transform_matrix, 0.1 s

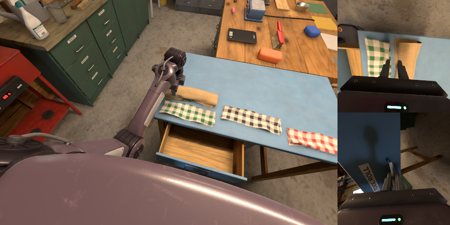R 231 -100 755, 87 31 -38, -40 0 -92, 10. L 570 113 967, 7 0 -100, 100 0 7, 20. Base. Camera 121 18 1517, 50 14 -86, 27 -96 0
right matrix: 0.279 -0.402 0.872 0.231 -0.952 0.003 0.306 -0.100 -0.126 -0.915 -0.382 0.755; gripper: 0.010
left matrix: 0.003 0.998 0.067 0.570 1.000 -0.003 -0.002 0.113 -0.002 0.067 -0.998 0.967; gripper: 0.020
base: 0.000 0.000 0.000

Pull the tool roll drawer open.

right matrix: 0.279 -0.407 0.870 0.216 -0.952 0.004 0.307 -0.100 -0.129 -0.914 -0.386 0.756; gripper: 0.000
left matrix: 0.003 0.998 0.069 0.569 1.000 -0.003 -0.002 0.112 -0.002 0.069 -0.998 0.968
